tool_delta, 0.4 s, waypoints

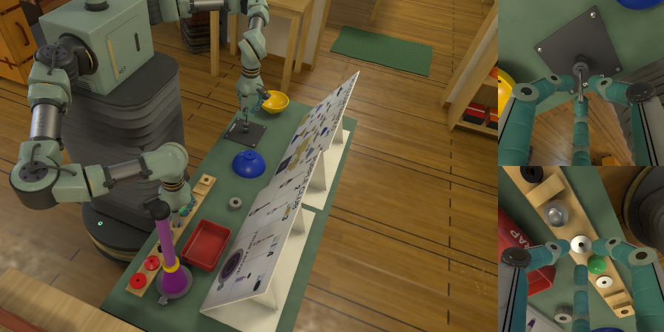R -150 871 586, 0 100 -1, -13 1 99, 29, tips 0 -23 146, 20 11 146, -20 11 146. L 48 801 1007, 0 100 0, -38 0 -92, 20, tips 0 18 146, 15 -9 146, -15 -9 146. Base. Camera 915, 5 74 67, 100 -7 0

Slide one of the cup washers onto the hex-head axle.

R499501520500500500501t500500500i500500500m500500500 L507490468500500500507t500503500i503498500m497498500 B500500500
